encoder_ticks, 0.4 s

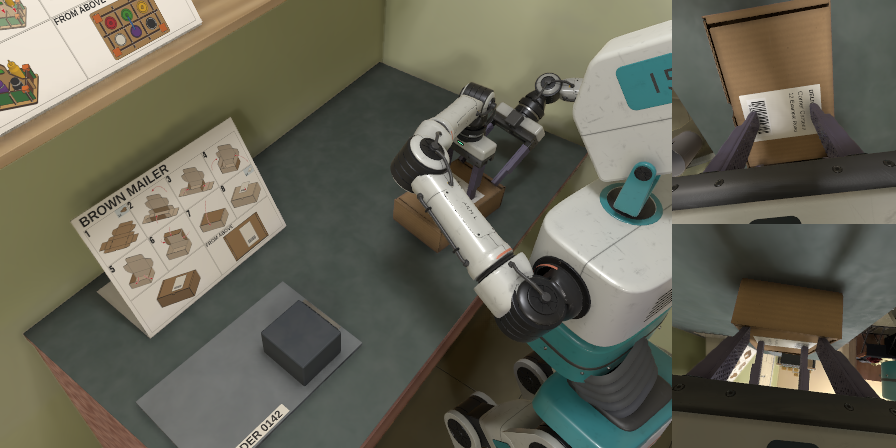R joints 88 54 -98 88 -35 60 -82, 488 -121 85, -5 83 -56, -100 -7 -1, 98. L joints 109 2 -107 76 -69 79 -15, 477 -34 84, 3 1 -100, 99 10 3, 76. Torso joints 270. Base. Camera -247 830 1130, 56 -39 -74, -58 -82 0
3047,2667,928,3049,1653,2725,1112,98,3287,2074,826,2913,1263,2947,1873,76,270,0,0,2048

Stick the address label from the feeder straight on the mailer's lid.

3048,2666,925,3052,1646,2722,1113,98,3266,2045,832,2783,1267,2984,1780,75,270,0,0,2048
